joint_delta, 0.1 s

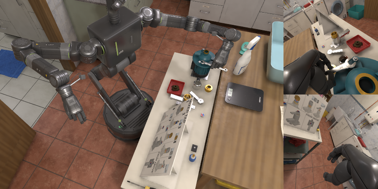R joints 73 131 -65 139 82 -48 28, 262 -471 1046, 10 -11 -99, 98 -16 12, 35, tips 15 22 125, 24 72 126, 6 72 125, -10 40 66, -21 39 60. L joints 64 52 -41 68 100 -97 -50, 495 358 957, -22 -5 -97, -40 92 4, 2, tips 17 -34 106, 19 -57 109, 7 -45 63, -10 -43 56, -22 -42 51. Torso joints 283. Base. Camera 876 -569 1976, -44 37 -82, 69 72 -4

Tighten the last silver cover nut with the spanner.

R500500500500500500500501t500499500m500499500r500500500l500500500 L495505502508501505506498t501493496i501508495m500500500r500500500l500500500 B500500500
